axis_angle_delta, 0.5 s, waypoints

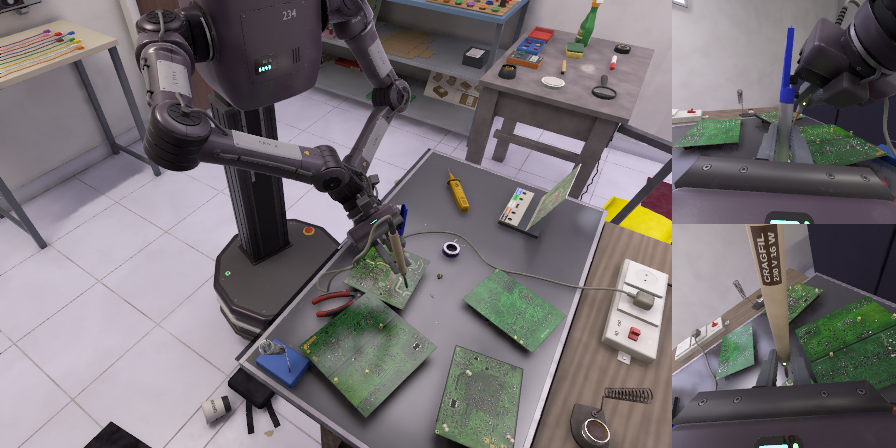R 609 -25 156, 83 7 -55, -12 -95 -30, 17. L 536 36 120, 97 -25 5, -25 -97 0, 18. Base. Camera 994 -490 847, -57 44 -70, 61 79 0

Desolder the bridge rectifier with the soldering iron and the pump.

right position: -0.7 -0.6 1.5; rotation: -0.58 -0.33 0.75 4.4; gripper: 0.0
left position: 0.0 0.1 0.3; rotation: -0.82 -0.58 -0.03 2.3; gripper: 0.0
base: 0.0 0.0 0.0
